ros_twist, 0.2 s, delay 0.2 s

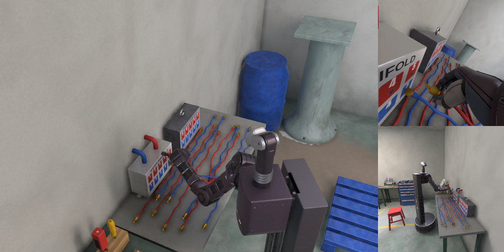R 307 -614 112, 11 -28 -95, -56 -81 17, 12, tips 14 27 105, 19 53 105, 5 50 105, -9 36 47, -18 35 42. Base. Camera 368 852 1508, -6 -78 -62, -99 10 -3

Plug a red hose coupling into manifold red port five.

twist: {linear: {x: 0.011, y: -0.004, z: 0.000}, angular: {x: 0.00, y: 0.00, z: 0.00}}
gripper: {position: 0.000}
thumb: {thumb_x: 0.000, thumb_y: 0.000, thumb_z: 0.000}
index: {index_x: 0.000, index_y: 0.000, index_z: 0.000}
middle: {middle_x: 0.000, middle_y: 0.000, middle_z: 0.000}
ring: {ring_x: 0.000, ring_y: 0.000, ring_z: 0.000}
little: {little_x: 0.000, little_y: 0.000, little_z: 0.000}
cmd_vel: {linear: {x: 0.000, y: 0.000}, angular: {z: 0.00}}
